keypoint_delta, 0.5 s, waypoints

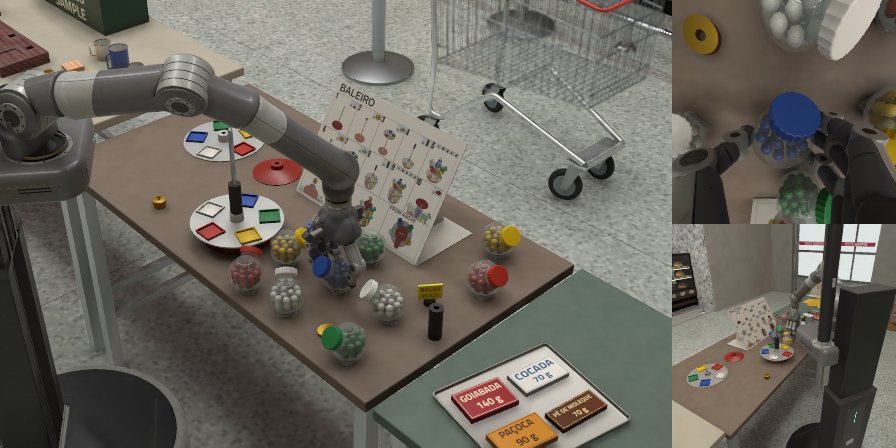R -8 1436 1850, -1 100 2, -62 -2 78, 71, tips 0 -49 176, 30 34 178, 0 45 178, -30 33 178. Base. Camera 1493, -1 58 82, 100 1 0

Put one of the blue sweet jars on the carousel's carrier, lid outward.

R499448502491499512511500489t500526495i500486497m500487498r500486497 B500500500
